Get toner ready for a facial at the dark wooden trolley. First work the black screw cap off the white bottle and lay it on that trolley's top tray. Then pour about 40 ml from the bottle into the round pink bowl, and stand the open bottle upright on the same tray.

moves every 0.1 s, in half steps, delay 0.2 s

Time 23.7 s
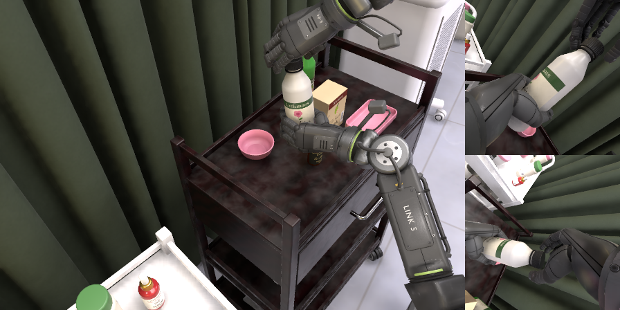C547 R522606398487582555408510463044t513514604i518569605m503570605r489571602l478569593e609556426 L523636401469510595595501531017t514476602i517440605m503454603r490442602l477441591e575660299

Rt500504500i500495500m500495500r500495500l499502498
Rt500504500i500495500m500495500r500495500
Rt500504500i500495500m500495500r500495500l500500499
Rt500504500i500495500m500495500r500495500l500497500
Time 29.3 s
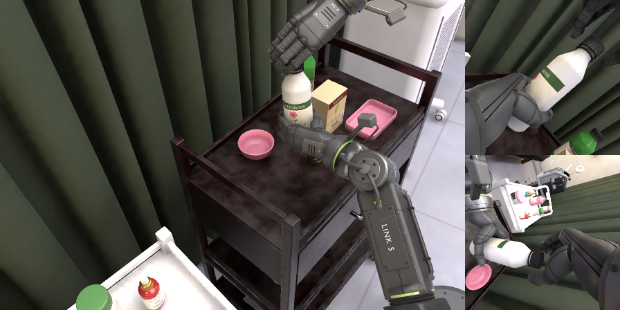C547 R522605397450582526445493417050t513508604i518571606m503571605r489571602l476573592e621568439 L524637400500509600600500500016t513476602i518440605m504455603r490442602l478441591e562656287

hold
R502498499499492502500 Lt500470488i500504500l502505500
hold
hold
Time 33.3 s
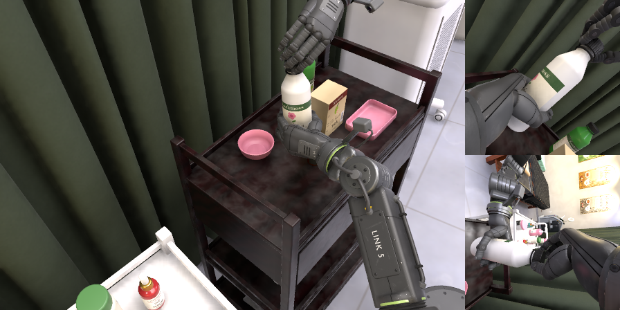C547 R522606398438579497486486402023t518525603i517561606m502559606r489551602l477553592e621584441 L524636400502510600600501498016t514476602i517439605m504455603r490442602l477441591e560655285

hold
R502500499497484503500t498539478
R502500499495470505500
R502502501496460507500
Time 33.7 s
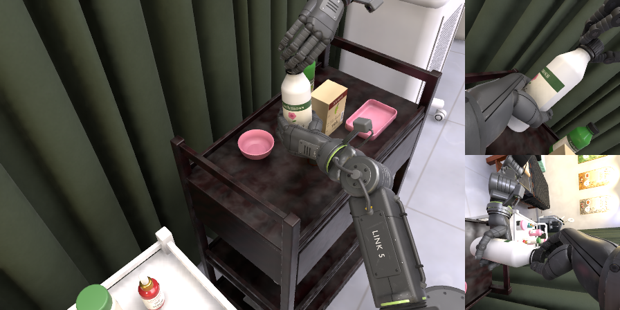C547 R522606398438578496488485402023t518525603i518561606m502559606r489551602l477553592e621585441 L524636400502509600600501498016t514476602i518439605m504455603r490442602l477441591e560655285

R502502501496458507500e469522484
R502500499495468505500
Rt497539478i499465484
hold
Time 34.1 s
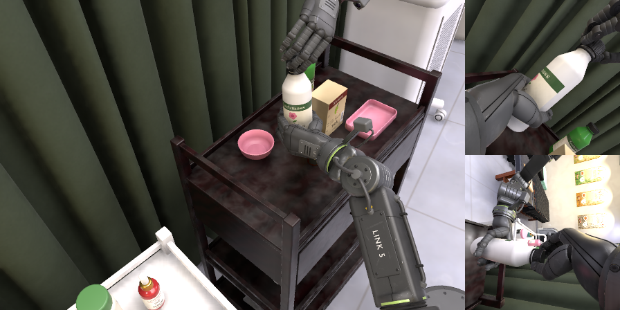C547 R522606398438576481509483402022t518525603i517562606m502558606r489551602l477553592e617588440 L524636400502510600600501498016t513476602i518440605m504455602r490442602l477441591e560656286

hold
Rt496538479
hold
R504498499501496502500
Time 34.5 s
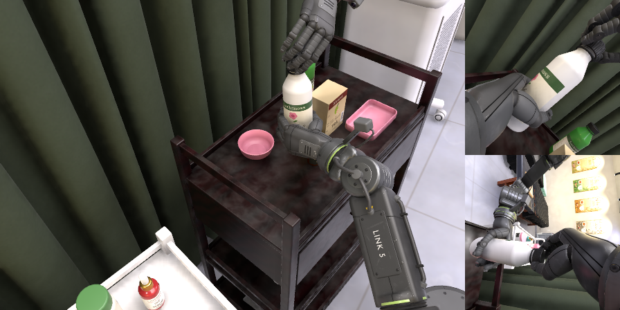C547 R522606398438576480510483402022t517525603i518562606m502558606r489551602l477553592e616588439 L524636400502509600600501498016t513476602i518440605m504455602r490442602l477441591e560656286

R508498500499492502500t495538479
R511498501499488502500 Li500506499m500513493
R511498501499484502500
R511498501499482502500
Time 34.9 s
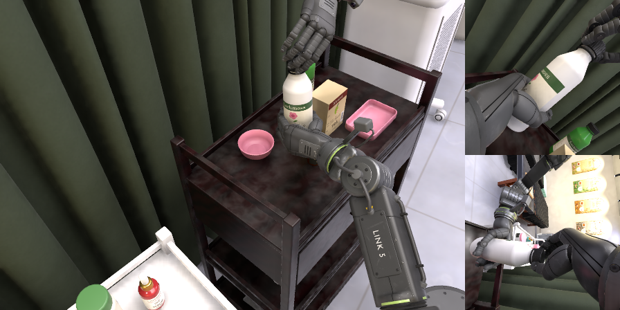C547 R523606398438575478512482402022t517525603i518561606m502558606r489551602l477553592e616589439 L524636400502510600600502498016t513476602i518440605m504455602r490442602l478440591e560656286

R511498503499482502500 Lm499512495
R511498501499484502500
hold
R508500500
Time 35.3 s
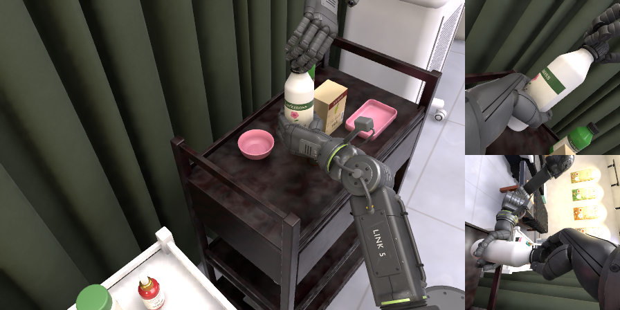C547 R524606398439574473521482404022t517525603i517562606m502558606r489551602l477553592e615590439 L525636400501510599600502498016t512476602i518441605m506455603r490442602l479439590e560656286

Lt504470488i500503500l498507500
hold
hold
R506498500499482502500m502482491
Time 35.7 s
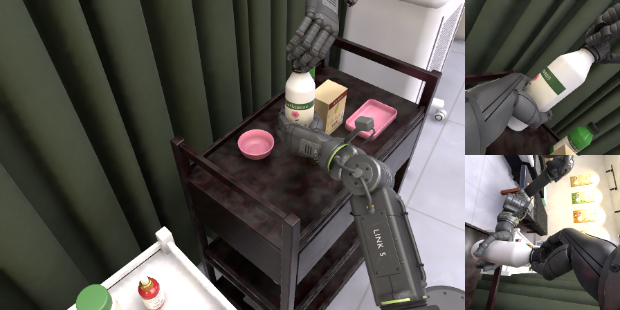C547 R524606398439574472522482404022t517525603i517562606m502558606r489551602l477553592e615590439 L525636400501510599600503498016t512476602i518441605m506455603r490442602l479439590e560656286

R506500500499470504500
R506500500500458506500e461490473
R506500500500456506500e461448473 Le491492496
R505498503502468506500e474440480
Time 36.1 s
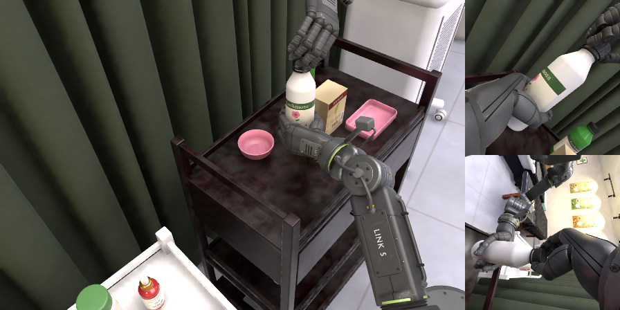C547 R524606398441573465533482407022t517525603i517561606m503558606r489551602l477553592e612590437 L525636400501511599600503499016t512477602i519441605m506455603r490442602l479439590e560656286

R505498505501482504500 Lt505469488m498513494l497507500
Rt503542477i498469486m500484493
Rt506543476
hold
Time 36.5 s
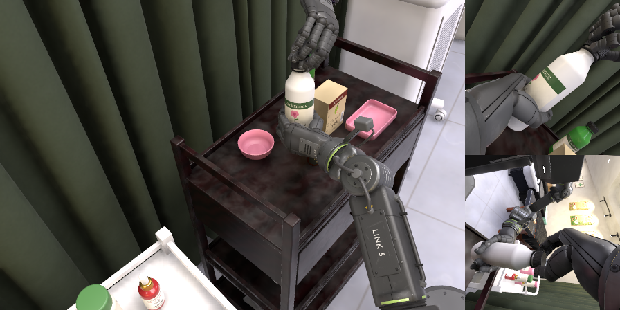C547 R525606398445571456546482413023t507522604i519557605m504557605r489551602l477553592e609584434 L525636400503510599600503497016t513477602i518441605m505455603r490442602l478440590e560655286

hold
R502496499t502524492i499484495m501492497
R500496500t499500500i501500500m501500500
R498496499t500499500i500501500m500501500r500501500l500501500
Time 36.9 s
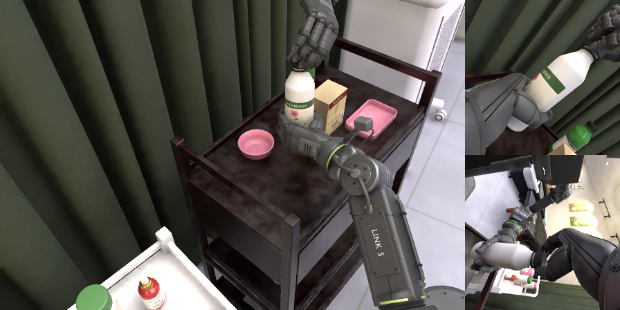C547 R525606398446571456546482413023t507522604i518558605m503557605r489551602l477553592e609583434 L525636400503510599600503496016t513477602i518441605m505455603r490442602l478440590e559655286

R498494499t500500499i500502500m500501500r500502500l500502500
R499494498503506495500t500500499i500502500m500502500r500503500l500503500e497484497 Lt504470488i500505500m499513493l499503501
R499492498503514487500t500499500i500503500m500502500r500504500l500504500
R499492498502522477500t503492500i500508500m500508499r500512500l500512500 L499498498500496500500
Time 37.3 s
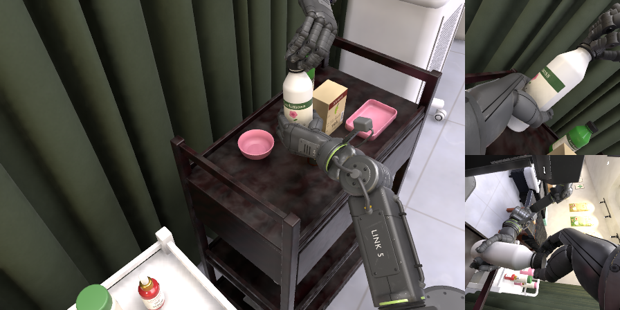C547 R524606398446572457546482413029t506518604i518560605m503560606r489553602l477555592e608583434 L524636400503510599600501497016t516476602i518439605m505456603r490442602l477441591e559655285

R499492498502530470500t505487500i500512500m500512499r500513500l500517500 L498498499501492502500t501471489i500508499e508502508
R499490496501534466500t505486500i500514500m500514500r500515500l500517500 L496498499500484506500e524510518
R499492496502536464500t503492500i500508500m500508500r500512500 L494498500501476510500
R499490496502536464500i500502499m500503500 L492496500501470512500t499471489l501503500
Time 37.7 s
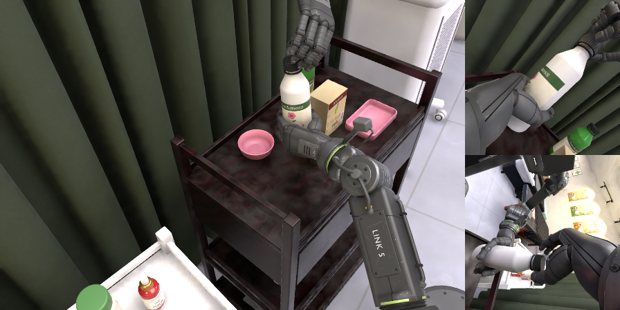C547 R524605398451580465529477407053t511507604i518572606m503572605r489567603l476572592e609579434 L524636400499510600600502500015t517476602i518439605m504456602r490442602l477441591e561656286

R499492498502536462500i500499500l501501500e496486495 L492496500502468514500
R499490496502538462500e496488495 L489496499502466514500
R497490497501538465500e492488494 L489496499502464514500
R497490497502536464500e493478490 L489496499502464514500l501504499
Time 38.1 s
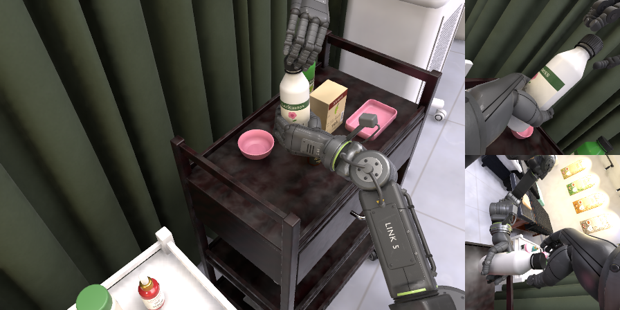C547 R524604398463590475504475403059t512504604i518574605m503575605r489575603l477576591e609575434 L521636400482508598598509517015t516476602i518439605m504456602r490442602l477441591e570659292

R498490499502536464500e492472488 L489496497502464514500
R497492497502536464500e489470484 L491496496502466514500
R497492497501536465500 L491496496501468512500
R497494497502532468500 L493494498501474510500
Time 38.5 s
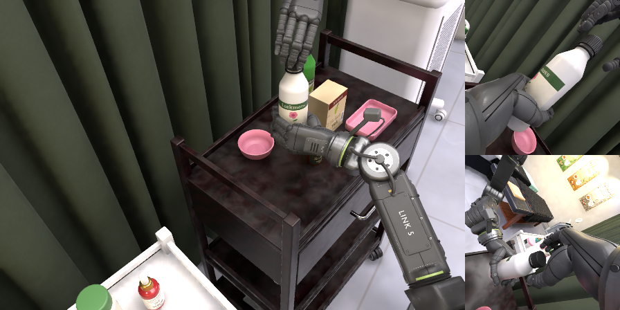C547 R523603398478596482479477405059t512504604i518574606m503575605r489575603l477576591e608571432 L518636399462505593592517536015t516476602i518439605m504456602r490442602l477442591e577660300

R498494499501532473500 L495494497500480508500
R499496498498554478500e520492513
R501496498495584481500 Lt499471488l502503500
R501496498491612482500
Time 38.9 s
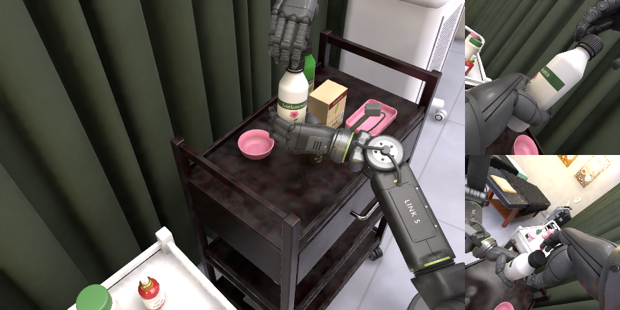C547 R523603398492598485456483412059t512504604i518574606m503575605r489575603l477576591e608568431 L517635399451502587585521547015t516476602i518439605m504456602r490442602l477442591e580660304

R503496497489630482500
R502496493488638480500
R504496493486640481500
R503496497488642480500e504342379
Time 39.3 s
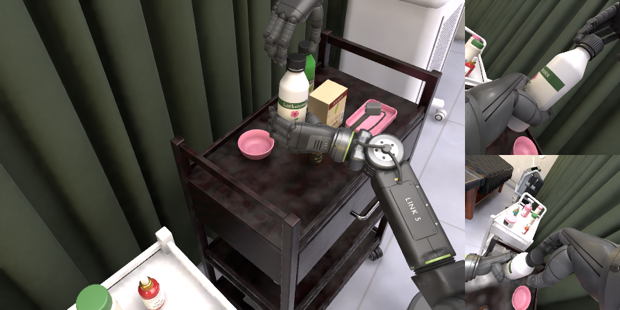C547 R523603398494599485405490470059t512504604i518574606m503575605r489575603l477576591e618556432 L517635399450502587585522548015t515476602i518439605m504456602r490442602l478442591e580660304

R505496503489642482500e485376371
R504494505491644482500e467426391
R502494506493644481500e451476422
R499496502495646481500e432518448
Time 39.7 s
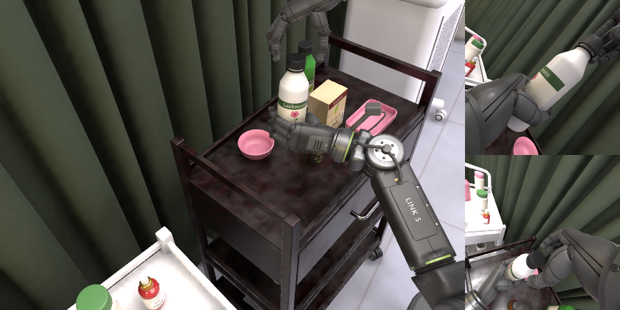C547 R524603398494598483412503547059t512504604i518574606m503575605r489575603l477576591e617534414 L517635399450502587585521548015t515476602i518439605m504456602r490442602l478442591e580660304

R498496501494644479500
R500498500494634479500
R503498495495616481500
R505498495496578487500
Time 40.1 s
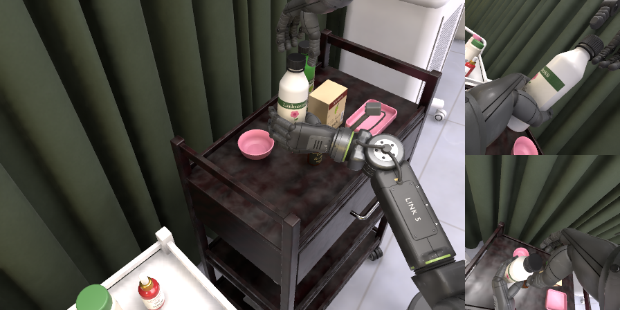C547 R523602399492598483463513592059t512504604i518574606m503575605r489575603l477576591e606537405 L517635399450502587585521548015t515476602i518439605m504456602r490442602l478442591e580660304

R505498495498542492500 Lt498471489m500512495l501504500
hold
hold
R504500499
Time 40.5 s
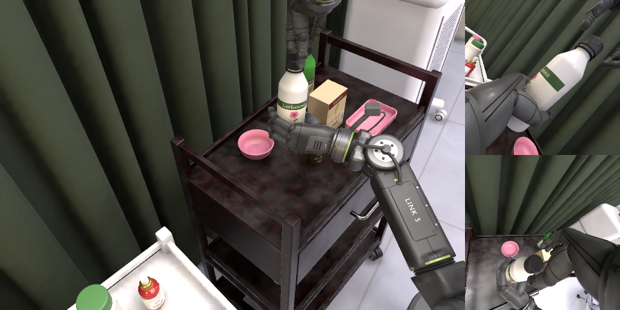C547 R523602398492598484497516599059t512504604i518574606m503575605r489575603l477576591e600540400 L517635399450502587585521548016t514476602i517439605m503456603r490442602l477442591e580660304

hold
R501500498502500499500t501501500m500499500
R501502496
R498504494501500498500t501505500i500496499m500495500r500496499l500495500
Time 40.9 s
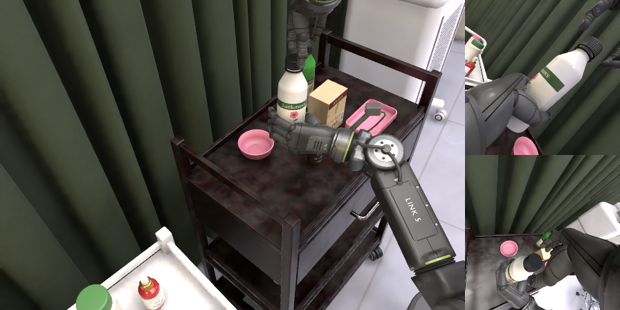C547 R523602398492598485497515599058t512504604i518574606m503575605r489575603l477576591e600540399 L517635399450502587585521548016t513476602i517439605m503456603r490442602l477442591e580660304

R497508490501500498500l500495500
R497508488501500498500t500502500i499500500m500499500r500496500l500497500 Lt500470488m502513493
R497508490501500498500t500507500i500498500m500499500l499501499
R498504492501500498500t500502500m500498500l499502499
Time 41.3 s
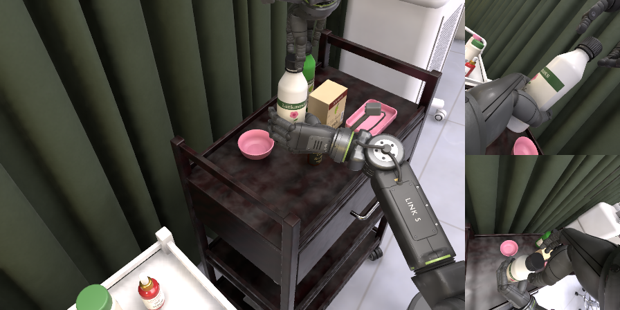C547 R522603397493599485498515599051t513508604i518571605m503571605r489571602l478569593e599541398 L517635399450502587585521548016t513476602i517439605m503456603r490442602l477442591e580660304

Rl499503499
Rl499503499
hold
R504500499t500505500i500495500m500495500r500495500l499502498
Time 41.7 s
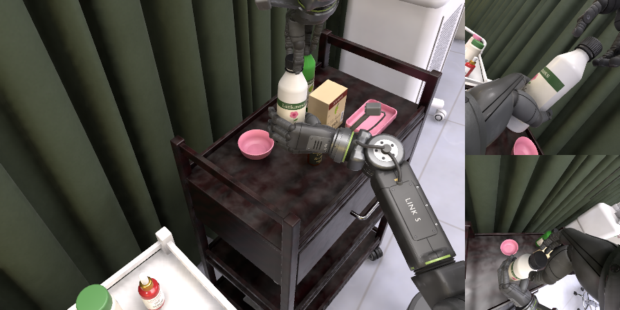C547 R522604396495599486498514599046t513510604i518569605m503569605r489570602l478568593e598542397 L517635399450502587585521548015t514476602i517439605m503456602r490442602l477442591e580660304

hold
Rt500505500i500495500m500495500r500495500
Rt500504500i500495500m500495500r500495500l500498499
Rt500503500m500495500r500495500l500495500
